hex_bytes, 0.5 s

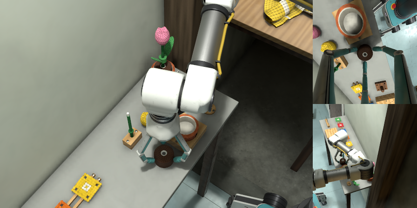R -6 871 415, 0 100 0, 2 0 -100, 57, tips 0 -35 199, 31 18 200, -30 18 200. Camera 911, -2 84 55, 100 3 0

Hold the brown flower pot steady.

802800808800800800D078008E17CB6ED75E7AE91375E7AF
